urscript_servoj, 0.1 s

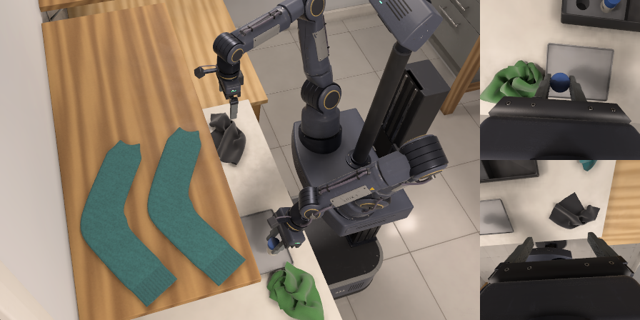R joints -14 11 8 87 -20 90 24, 409 -175 287, 0 0 -100, 0 -100 0, 110. L joints -22 2 -26 130 -36 28 22, 395 257 110, 40 0 -91, 0 -100 0, 35. Torso joints 462. Base. Camera 724 825 1466, -20 -54 -82, -95 30 3
servoj([-0.2412, 0.1932, 0.1470, 1.5163, -0.3507, 1.5726, 0.4121]) # right
rq_move(0) # right
servoj([-0.3919, 0.0285, -0.4456, 2.2609, -0.6354, 0.4853, 0.3856]) # left
rq_move(173) # left
set_torso([0.462])
set_base([0.000, 0.000, 0.0000])

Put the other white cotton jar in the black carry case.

servoj([-0.3838, 0.1529, -0.4248, 2.1454, -0.5531, 0.4740, 0.3469]) # left
rq_move(195) # left
set_base([0.000, 0.000, 0.0004])
